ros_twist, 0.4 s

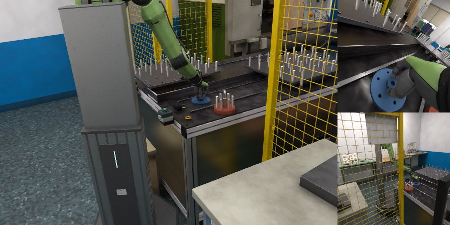R 453 -424 28, 6 0 -100, 82 -57 5, 30, tips 15 24 124, 23 68 125, 6 69 126, -10 40 62. Base. Camera -1259 -327 747, 90 6 -43, 3 -100 -7

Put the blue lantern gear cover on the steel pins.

twist: {linear: {x: -0.007, y: -0.005, z: 0.171}, angular: {x: -0.02, y: -0.01, z: -0.17}}
gripper: {position: 0.015}
thumb: {thumb_x: 0.000, thumb_y: 0.000, thumb_z: 0.000}
index: {index_x: 0.000, index_y: 0.000, index_z: 0.000}
middle: {middle_x: 0.000, middle_y: 0.000, middle_z: 0.000}
ring: {ring_x: 0.000, ring_y: 0.001, ring_z: -0.007}
cmd_vel: {linear: {x: 0.000, y: 0.000}, angular: {z: 0.000}}
